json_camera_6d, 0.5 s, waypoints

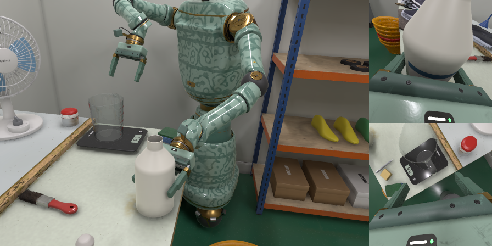R -230 -180 1016, -28 96 -5, -89 -24 38, 110. L -77 152 661, -48 57 -66, -87 -23 43, 95. Camera 495, 4 -90 -43
{"right": {"position": [-0.230, -0.180, 1.016], "rotation": [-0.353, -0.154, -0.923, -0.892, -0.240, 0.382], "gripper": 0.110}, "left": {"position": [-0.077, 0.152, 0.661], "rotation": [-0.094, -0.785, -0.612, -0.870, -0.234, 0.434], "gripper": 0.095}}

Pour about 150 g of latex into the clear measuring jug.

{"right": {"position": [-0.230, -0.180, 1.016], "rotation": [-0.353, -0.154, -0.923, -0.892, -0.240, 0.382], "gripper": 0.110}, "left": {"position": [-0.075, 0.121, 0.646], "rotation": [-0.094, -0.787, -0.610, -0.870, -0.233, 0.435], "gripper": 0.090}}
